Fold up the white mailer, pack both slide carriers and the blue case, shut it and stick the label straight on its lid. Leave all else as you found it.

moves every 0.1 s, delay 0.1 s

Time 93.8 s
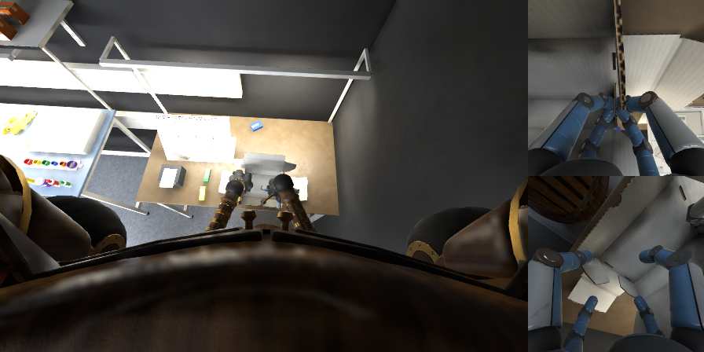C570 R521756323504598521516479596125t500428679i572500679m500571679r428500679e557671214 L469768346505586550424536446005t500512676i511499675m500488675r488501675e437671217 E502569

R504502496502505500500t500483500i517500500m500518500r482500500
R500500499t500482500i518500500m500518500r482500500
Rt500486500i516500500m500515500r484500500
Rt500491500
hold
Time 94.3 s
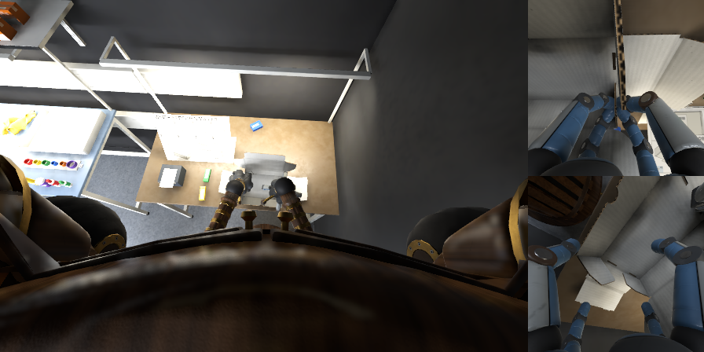C570 R522757323505597522520477595174t500403679i597500679m500596680r403500679e557670212 L469768346505586550424536446005t500512676i511499675m500488675r488501675e437671217 E502569

hold
hold
R500510499499500500500 Lt501496498i488506493m499512493r508491496
R500519500499501500500t500502500i499500500m500499500r501500500 Lt501497498i489506493m499511494r507491497
R500518501499501500500t500505501i496500501m500497501r504500501 Lt501498498r506492497
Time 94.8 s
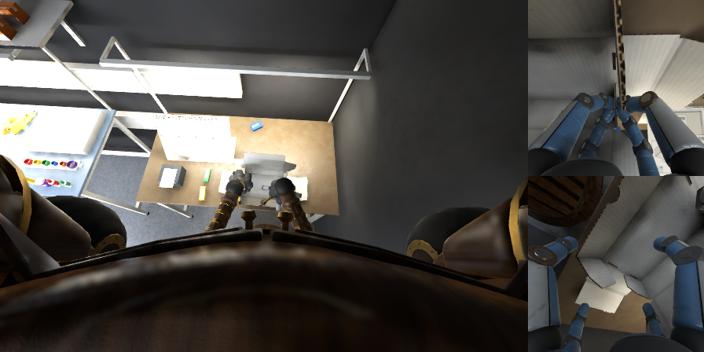C570 R521761323505598521521478595176t500402679i598500679m500597679r402500679e557671214 L469768346505586550424536446005t500512676i511499675m500488675r488501675e437671217 E502569

R500512501498500500500t500503500i499500500m500500499r501500500 Lt501498499i490506494m500510495
R500507501498500501500t500500499m500500499 Lt501498499r505492497
R500503502498501501500t500503500i495500501m500495501r505500501 Lt501498499
R501503502t500507501i488500501m501488502r512500501 Lt501498498i491506494
R501504503497500501500i490500501m501489502r510500501 Lt501498499m500509495
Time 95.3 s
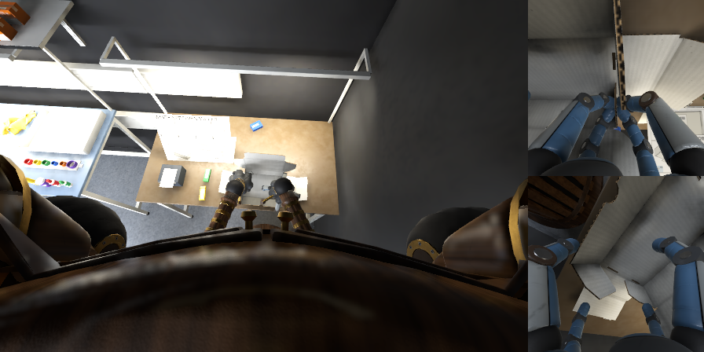C570 R521764324505598520522479595169t500407679i591500680m499595679r409500680e557671217 L469768346505586551424536446005t500513676i512499675m500488676r488501675e437671218 E502569

R501503503495500501500t500509501i489500501m501486502r511500501 Lt501498499r505492498
R501503502494500501500
R501502503493500501500t500509500i491500500m501484502r508500500
R501503503493500501500t500509499i492500499m501483501r507500499
R501503502493500502500t500509500i493500499m501483501r508500499
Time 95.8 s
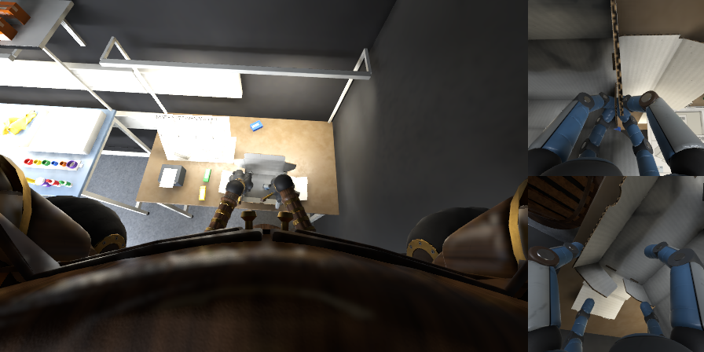C570 R521763326504598517523482596152t500416680i577500681m499588679r422500681e557672220 L469768346505586551424536446006t500513676i512499675m500488676r488501675e437671218 E502569

R501504502493500502500t500510500i493500499m501482501r508500499
R501504502493500501500t500510500i492500499m502480500r508500499
R500504501493500501500t500511499i492500499m502480500r508500499
R500504501493500502500t500510499i493500499m502480500r506500499
R500504500493500502500t500510499i495500499m502480500r505500499
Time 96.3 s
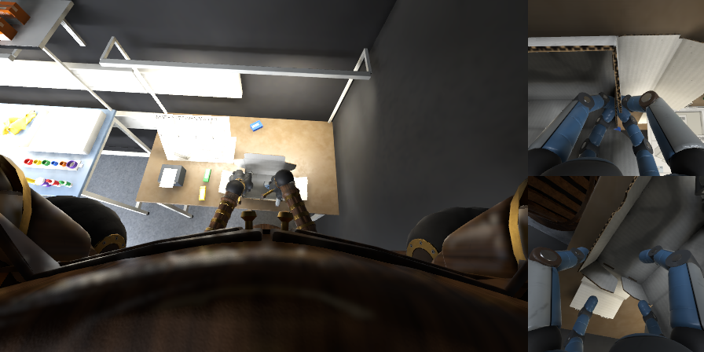C570 R522762328503599513524486596135t500427679i566500679m498581678r434500679e556673224 L469768346505586550424536446005t500513676i512499675m500489676r488501675e437671218 E502569

R500505500493500502500i498500499m502483500r502500499
R500505500t500505500i501500500m502485501r500500499
R500505500493499501500t500503500i503500500m502488501r497500500
R500505500493500501500t500501500i505500501m502490502r495500501
R500505501493500502500t500501500i506500501m502493502r494500501
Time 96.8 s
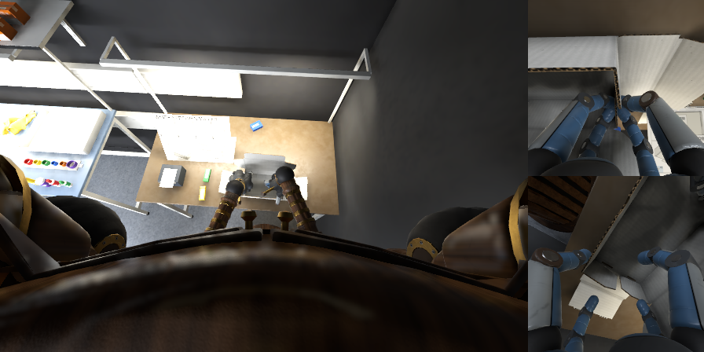C570 R522761329503599511524489596129t500428679i566500679m498577677r434500678e556673227 L469768346505586551424536446006t500513676i512499675m500488676r488501675e437671218 E502569

R500505501493500502500t500501500i502500501m502495502r498500501
R500506501t500500499m502493502
R500506502i496500500r504500500
R500506502494501502500t500501500
R500507502t500501500i495500499m503492501r505500499 L500501499t501498499i493504496m499507496r504496498
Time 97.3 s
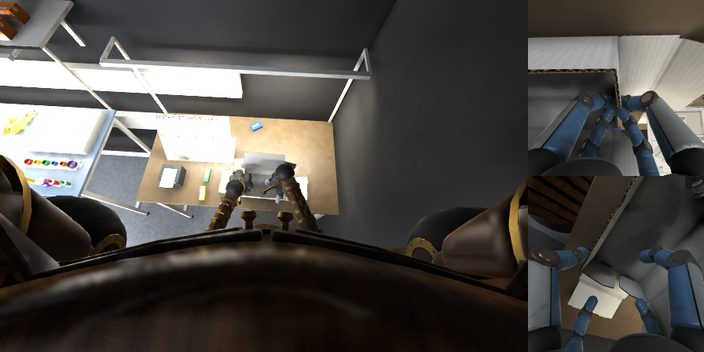C570 R522761331503599510525490596130t500424679i567500679m497573677r433500679e556674228 L469768347505586551424536446006t500513676i512499675m500488676r488501675e437671218 E502569

R500507502t500501500m503494501 Lt500499500i498502499m500502499r501498500
R500507502494501501500t500501500m503494502r503500500 L500500499500500500500t500501500i501500500m500499500r499500500
R500507501t500501500m503494502 Lt500501500i501500500m500499500
Rt500501500 L500496500t500500499i499500499m500501499r501499499
R500507499494500502500t500501500m502495502 L500478499i500500499m500501499r500499499
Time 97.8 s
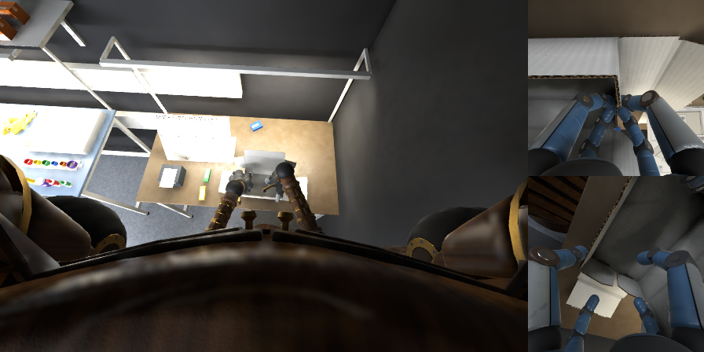C570 R522761332503600509526490596128t500421679i564500679m498568677r437500679e556674230 L469767346505586551424536446009t500515677i514499676m500486676r486502676e437671217 E502569

L499460497t500502499i502500499m500499499r498499499
Rm502495502 L492455497499501499500t500510501i510501501m500489501r489499501
Rt500506500i495500499m502495501r505500499 L483463497497501497500t500507502i507501502m500493502r493499502
Rt500510500i489500499m502490501r511500499 L469482498494501495500t500509502i511501503m500489503r489499503
Rt500513500i486500498m502485500r514500498 L457502498492501494500m500493502
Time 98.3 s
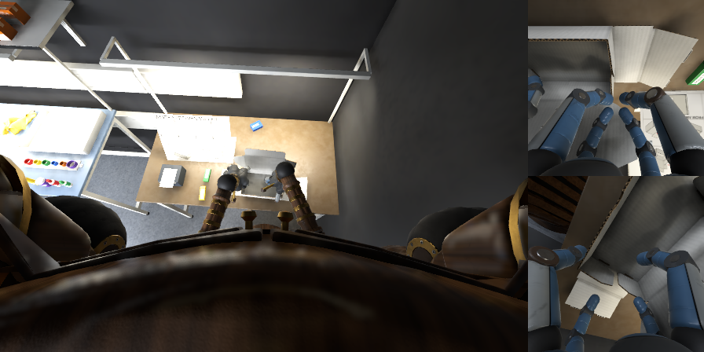C570 R522761333503600509527491596126t500422679i559500678m498568677r442500678e556674230 L461749344509588546425537445026t500523678i522500677m500478677r478500677e434669212 E502569

L451513500490502493500t500510501i511500502m500489501r489500502
Rt500512499i491500498m502482499r509500498 L452516500489503492500t500503501i504500501m500495501r496500501
Rt500512499i493500499m502481499r507500499 L456516502489503491500t500507501i507500501m500492501r493500501
Rt500512499i494500500m502481499r507500499 L460517504487502490500t500503500i503500500m500496500r497500500
Ri496500500 L469516505487502490500t500508500i508500500m500492500r492500500
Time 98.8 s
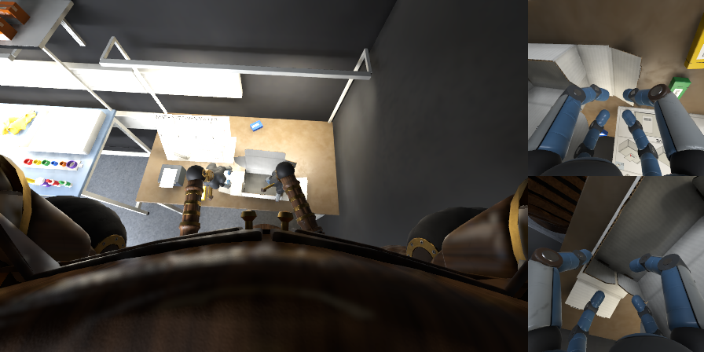C570 R522761332503600509527491596107t500431679i545500676m499557676r457500676e556674230 L438758344526593527428538441047t500533679i532500679m500467679r467500679e434672223 E502569

Rt500507499i500500501m501492501r499500501 L479514504487503490500t500501500i502500500m500498500r498500500
Rt500505499i504500501m501496501r496500501 L489512501486503491500t500506500i507500500m500494500r494500500
Rt500504500i506500502m501498502r494500502 L496510498486503491500t500502500i503500500m500497500r497500500
Rt500503499i506500501m502499502r494500501 L502508494486503490500t500508500i508500500m500492500r492500500
R501507497t500503500i505500501m502500502r495500501 L506506492487503491500t500508500i509500500m500491500r491500500
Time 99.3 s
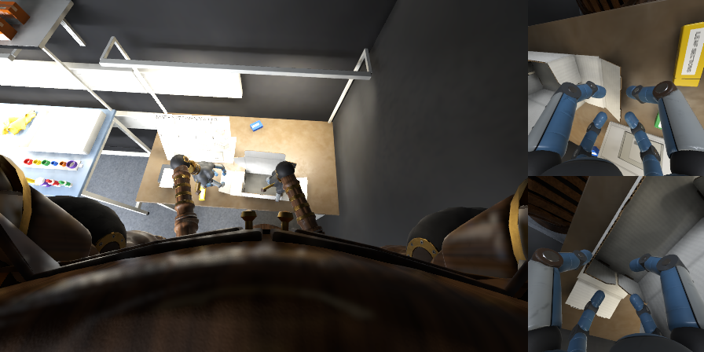C570 R522761332503600508526492596105t500430679i548500678m498555676r453500677e556674230 L433764342546589503433537436061t500540679i540500679m500460679r460500679e435675246 E502569

Rt500503500i504500501m502501503r496500501 L505503495492502495500
Rt500502500
Rm502502503r498500501 L501500499
Ri502500500
hold
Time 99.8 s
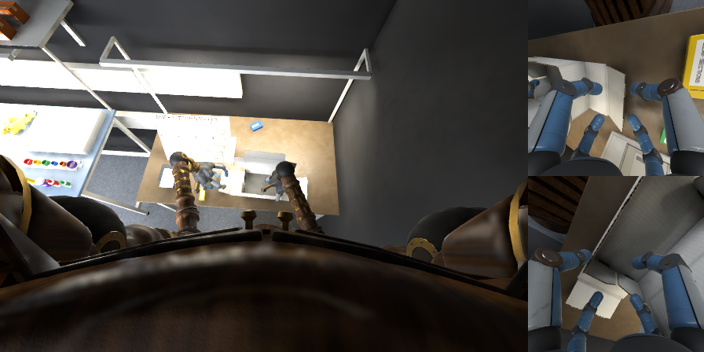C570 R522761332503600508526492596107t500429679i553500679m499556676r449500679e556674230 L434765341550586496433536435075t500547679i547500679m500453679r453500679e435675251 E502569

Rr499500500
L506504500
Rm501502503 L516513501500501500500
Rt500502500 L523515501
L524508499
Rt500503500 L524500497
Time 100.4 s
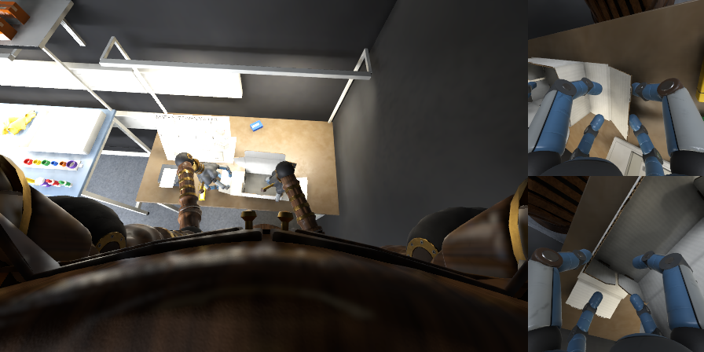C570 R522761332503600508526492596107t500429679i553500679m498555676r448500679e556674230 L441770341550586495433536435075t500547679i547500679m500453679r453500679e436675251 E502569

Rt500504500i498500500m502501503r501500500 L524496496
Rt500505499i497500499m502499502r503500499 L523492497500500501500
L522486497501500504500
Rt500504500i499500500m502500502r501500500 L523481497501500507500
Ri501500500r499500500 L525479497501500510500
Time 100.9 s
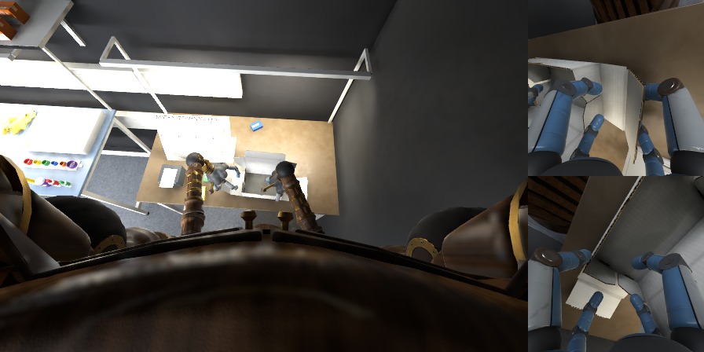C570 R522761332503600508526492596106t500430679i551500678m498555676r450500678e556674230 L452766340545589496431532435076t500548679i547500679m500453679r452501679e436675243 E502569

Rt500503500m502501502 L529479497502500513500r501498500
Rm502501502r498500500 L533483496502501514500
Ri501500501 L524486497501501511500t500497499r502495500
Rt500502500i501500501 L505487499r503495500
Rm502501503 L484482502499500498500
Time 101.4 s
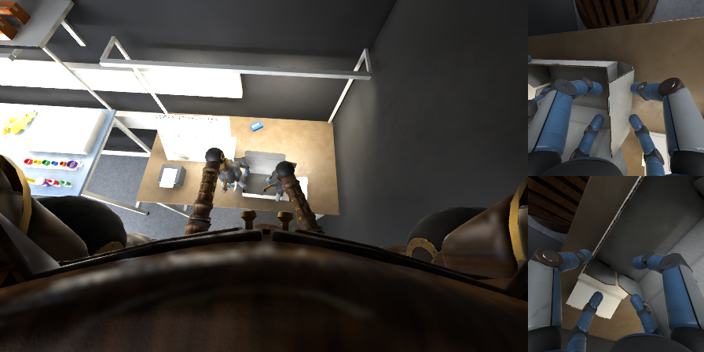C570 R522761332503600508526492596107t500430679i553500678m498556676r448500678e556674231 L463756339524597498425517436075t500547679i547500679m500453679r451500679e435674238 E502569

L470474503499500493500t500499500
Rt500503499m501500502r501500500 L463473504499500492500t500501500r502499499
Rt500505499i498500499m501499502r502500500 L458478504499500494500
Ri497500499 L455487505499500496500r500501500
Ri498500499 L453500504r499502500
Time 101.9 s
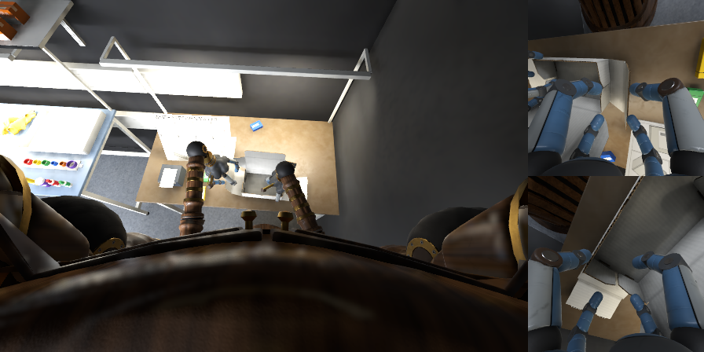C570 R522761332503600508526492596107t500429679i552500678m498556676r449500678e556674231 L445744341533594497427524436075t500547678i547500679m500453679r454498678e435675241 E502569

Rt500504500m502500502 L463505503
Rt500503500i501500500r499500500 L482503501
Rm502501502
Ri502500501m502501503r498500500
hold
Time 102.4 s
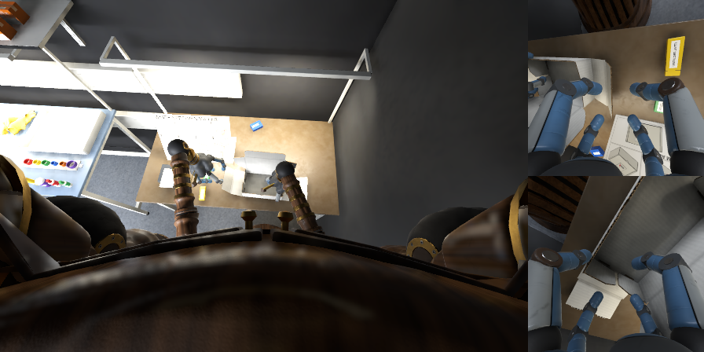C570 R522761332503600508526492596107t500430679i551500678m498556676r449500678e556674230 L433745342535594497427525436075t500547678i547500679m500453679r453500679e435675244 E502569

Rt500502500
Ri501500500m502502502 L498503500
L486517502
Rt500504500i499500500m502500502r501500500 L475532502
Rt500505500i498500500m501499503r502500500 L478540501
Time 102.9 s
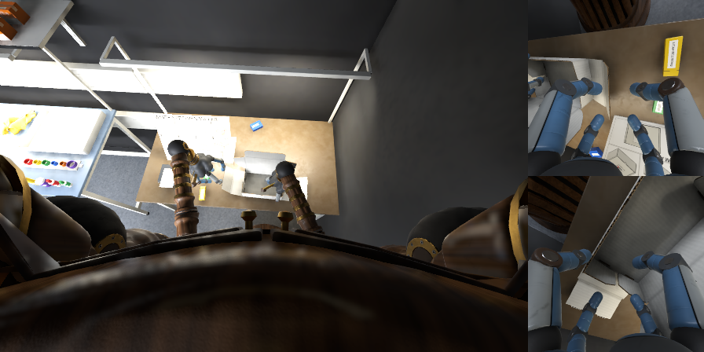C570 R522761332503600508526492596108t500429679i553500679m499556676r448500678e556674231 L428750343534594496427524436075t500547678i547500679m500453679r453500679e435675248 E502569

Ri496500499m501497502r503500499 L489541501
Ri498500499m502498502 L503536499
Rm502499502r501500500 L514527498501499500500
Rt500503500i502500501m502500503r499500501 L522513497501499499500
Rm502501503r498500501 L526500496501500498500
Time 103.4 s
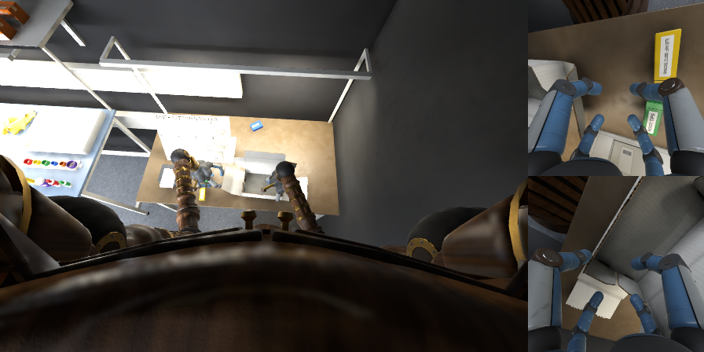C570 R522761332503600508526492596107t500430679i550500678m498556676r450500678e556674230 L428769342536593496428525435075t500547678i547500679m500453679r453500679e436675250 E502569

L527493496500500496500
Rt500502499i501500500r498500500 L526491496499500493500
Rt500502500i501500500m502501502 L524488497499500489500
L523485498499500486500
Ri501500500m502502502 L523486498499500484500
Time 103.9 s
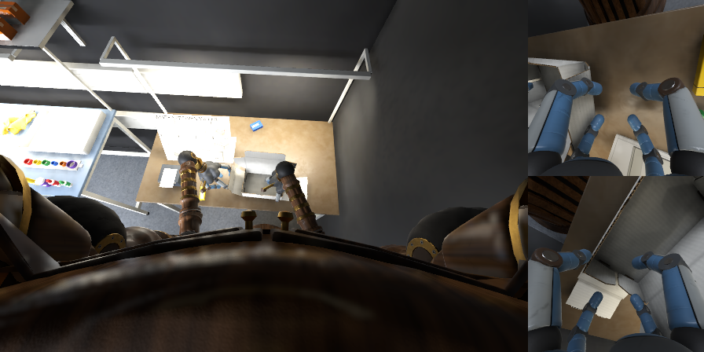C570 R522761332503600508526492596108t500429679i553500679m498556676r448500678e556674230 L442764341548588496432534435075t500547678i547500679m500453679r453500679e436675248 E502569

Rt500505500i499500500m502500502r502500500 L524489497498501484500
Rt500506499i497500499m502498502r504500499 L526492496498501485500
L527494497499500487500
Rt500504499r501500500 L528495497499500491500
Rt500503500i501500500m502499502 L529495496
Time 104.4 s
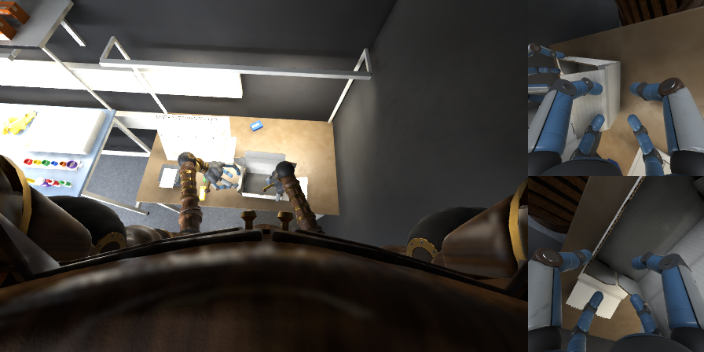C570 R522761332503600508526492596106t500431679i550500678m498556676r451500678e556674230 L456759340569572494443549434075t500547678i547501679m500453679r453500679e436675250 E502569

Rt500502500m502500502r498500500 L528499496501500504500i501499500
Ri502500500m502501502r498500500 L525504496501500510500
L523506496501500514500m500498501
Rt500502500i502500501 L519507497502500517500
Rm501501503r499500501 L513507498502500518500
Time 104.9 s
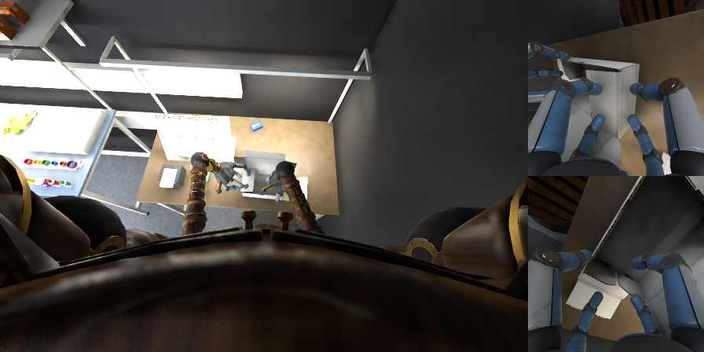C570 R522761332503600508526492596107t500430679i552500678m499557676r449500678e556674231 L469760339558581494436541435075t500547678i547500679m501453678r453500679e436675242 E502569

L508505498502500519500
Rt500502500 L507505499502500519500t500499500i497501499m499503499r504499499
L506505499502500519500t500496499i493501498m499509498r508500498
L506505499502500519500t500495499i492500498r508500498
L505506499502500519500t500494498i493500498m500509498r509500498
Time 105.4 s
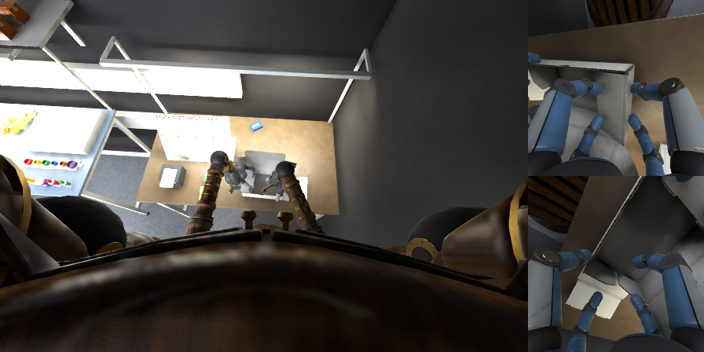C570 R522761332503600508526492596108t500429679i553500679m499556676r448500679e556674231 L472763339527596497426519436072t500547678i544500677m500455678r454501678e436675240 E502569

L505506499502500519500t500494499i494500499
Rr499500500 L505505498502500518500t500494498r508499498
L503504499501500511500t500493498i494500498m500506498r510499497
L501504500501500504500t500491498i492501498m500507498r512499497
L499504501i492501498m499509497r512499497
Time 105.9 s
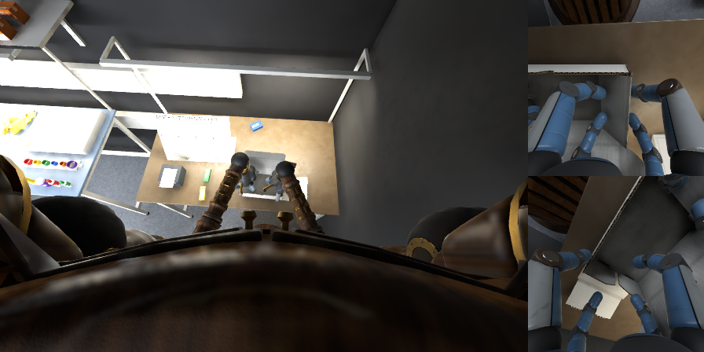C570 R522761332503600508526492596108t500429679i553500679m499556676r447500679e556674231 L472765339500600500423500436059t500542677i536500676m501463676r460501677e438675243 E502569

Rr501500500 L499504501t500491498i492501498m499509497r512499497
Rt500503500i499500500m501500503 L499503501t500491497i492501497m500509497r512499496
Rm501500502 L499503500t500491497i491501497m500508497r512499496
L500504500t500490497i492501498m499508498r513499496
L500504500t500491497i492501498m499507498r513498496
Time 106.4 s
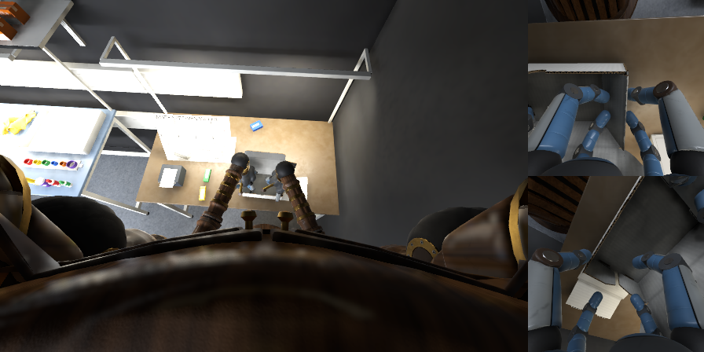C570 R522761332503600508526492596108t500429679i553500679m499556676r448500679e556674230 L471767339500600500423500436040t500534676i527500673m501474673r468502675e438675243 E502569

Ri501500500m501501503 L500504501t500490497i492501498m499507498r513498496
L500504501t500490496i491501497m499508497r513498495
L499504501t500490496i490502496m499509496r513498495
L499504501t500490496i490502495m498510496r513497495
Rr499500500 L499505501t500490496i489503494m498510495r513497495
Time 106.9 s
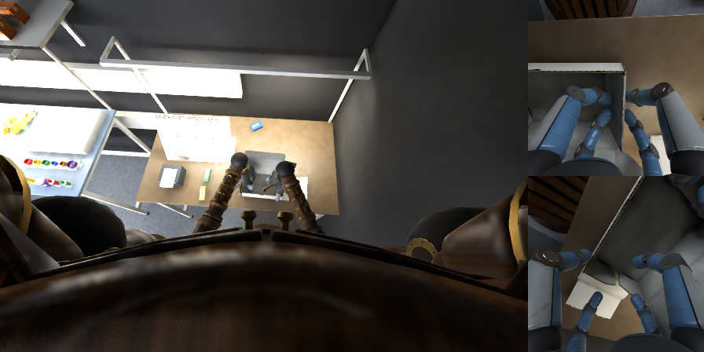C570 R522761332503600508526492596108t500429679i553500679m499557676r448500679e556674231 L470768340500600500423500436032t500529675i524499674m502478673r474503674e438675244 E502569

Rt500502500 L498505502t500490495i488503493m497511494r513497494
L498505502t500490495i487503493m497511494r513496494
L497506502t500490495i485504492m496512493
Rt500503499i499500499r501500499 L497506502t500490495i485504492m496513493r513495495
Rm501500502 L497506502t500490495i484504491m496514492r512495495
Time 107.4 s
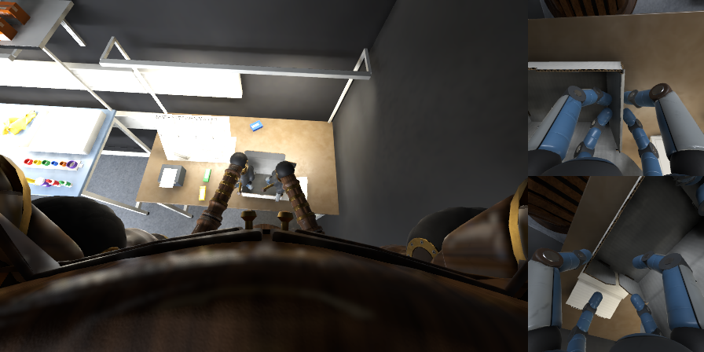C570 R522761332503600508526492596108t500429679i553500679m499557676r447500679e556674231 L469768341501600500423501436026t500526674i523499673m503480672r478503672e438675245 E502569

Rr502500500 L497506502t500490495i483501490m497514492r516497491
Rt500503500r501500500 L497506502t500490495i483501490m497515492r516497491
L496506502t500490495i482501490m497515491r516496491
Li485503491
Rr499500500 L497505500
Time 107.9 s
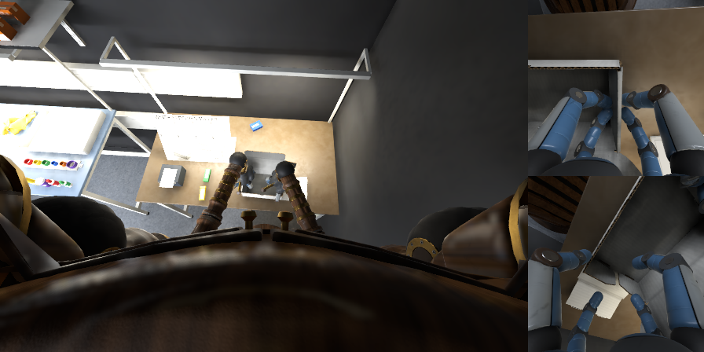C570 R522761332503600508526492596108t500429679i552500678m500556676r449500678e556674231 L469769342501600501423501436019t500522672i518496671m505483670r483504670e438675245 E502569

hold
hold
hold
R501500496497500501500i501500501m500501503
R503491495499500500500t500509500i510500501m500506503r489500501
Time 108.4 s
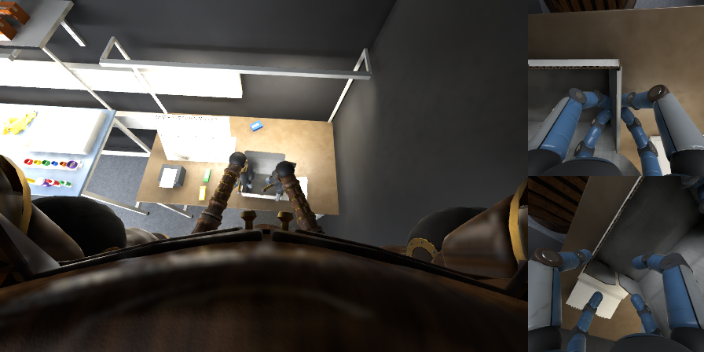C570 R522760331502600508526492596108t500431679i553500678m500558678r448500678e556674230 L469769342501600501423501436018t500521672i518496671m505484670r484505669e438675245 E502569

R514480492500498501500t500509500m500506502
R526474488500495502500t500501500i498500500m500499500r502500500 Lt500494496r511495494
R536487482501491504500t500503500i501500500m500499500r499500500
R540504478502487506500t500503500i499500500m500497500r501500500
R540512479503486507500i497500499m500496499r502500499
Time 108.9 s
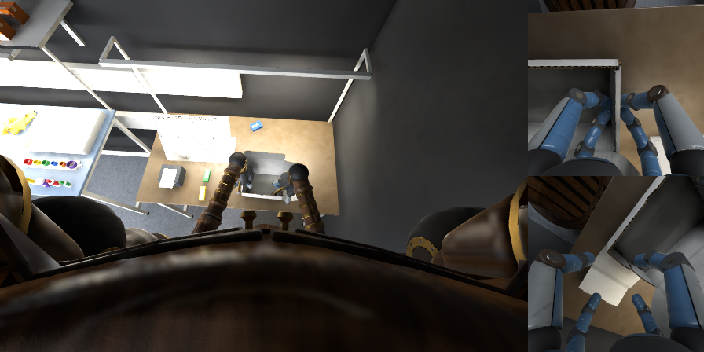C570 R536754324495599510514491599102t500439679i558500679m500560679r442500679e557671215 L469770342501600501423501436016t500520671i518496671m505484670r484505669e438675244 E502569

R538513483504485507500t500506499i490500498m500491498r510500498
R535511490504485506500t500501500i499500500m500499500r501500500
R531510496503485506500t500504500i497500500m500496500r504500500
R528509504503485507500t500502500i502500501m500500501r498500501
R525508510503485507500i497500500m500497500r503500500
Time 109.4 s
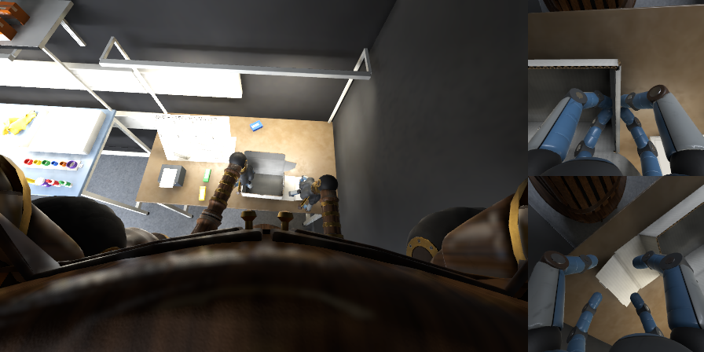C570 R553760321478597512487485598091t500444679i553500678m500554678r447500678e560670211 L468770342501600501423501436016t500520671i517496671m505484670r484505669e438675245 E502569

R520507513504485506500t500505499i492500499m500492499r508500499
R516508513504486506500t500504500i498500500m500497500r502500500
R512508512503486507500i498500500m500497500r503500500 Lm495511493
R508508511503485507500r499500501
R503508509504485507500r501500500
